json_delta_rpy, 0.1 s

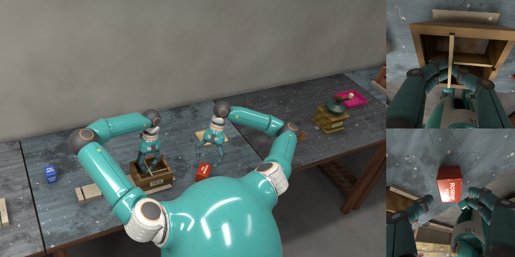R 378 -184 89, -25 28 -93, -73 -68 -1, 62, tips 0 -40 145, 12 39 147, -12 39 147. L 430 65 86, -17 7 -98, -2 -100 -7, 0, tips 0 8 145, 12 -9 147, -12 -9 146. Base. Camera -531 525 1227, 63 -43 -65, -46 -88 12

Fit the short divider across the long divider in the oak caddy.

{"right": {"grip": 0.50}, "left": {"position": {"x": -0.3, "y": 0.2, "z": -4.2}}}
